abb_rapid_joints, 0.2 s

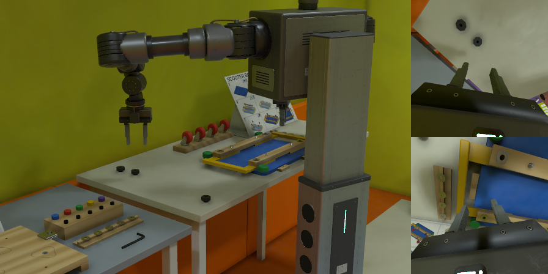R joints 86 35 -112 105 -67 -9 -66, 474 -252 104, -1 0 -100, -71 70 1, 51. L joints 85 68 -103 111 -74 -8 -80, 410 461 142, 0 0 -100, -53 -85 0, 49. Torso joints 854. Base. Camera -1431 1272 727, 83 -49 -28, -51 -86 0
T_ROB_R: MoveAbsJ [85.6,34.7,-111.8,104.8,-67.2,-9.1,-66.4], vmax, fine, tool0;
T_ROB_R: g_MoveTo 51.5;
T_ROB_L: MoveAbsJ [84.5,68.4,-103.0,110.8,-73.5,-8.2,-80.2], vmax, fine, tool0;
T_ROB_L: g_MoveTo 49.4;
Set_torso [853.6];
Set_base [0.0,0.0,0.0];

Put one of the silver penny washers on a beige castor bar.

T_ROB_R: MoveAbsJ [85.3,36.6,-110.3,92.2,-67.0,-4.8,-61.9], vmax, fine, tool0;
T_ROB_L: MoveAbsJ [84.5,68.4,-103.0,110.7,-73.5,-8.2,-80.3], vmax, fine, tool0;
